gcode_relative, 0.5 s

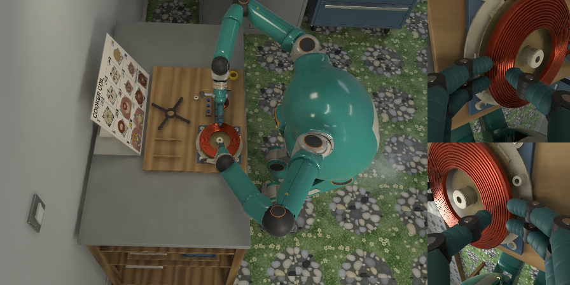R 404 -1 73, -7 56 -83, 9 -82 -56, 14, tips 0 -16 145, 12 17 147, -12 15 147. L 386 159 68, 8 -59 -80, 10 -79 60, 14, tips 0 16 145, 12 -14 146, -12 -16 147. Base. Camera 410 985 1552, 0 -51 -86, -100 -8 4

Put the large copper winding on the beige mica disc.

T1 G91 G1 X0.8 Y1.3 Z-3.0 A-1.6 B0.1 C0.1 S0.2
T1 M100 (index) 0.0 -1.9 -1.1
T2 G91 G1 X0.7 Y1.7 Z-7.0 A-1.3 B0.5 C0.1 S0.2
T2 M100 (middle) 0.0 1.1 0.0
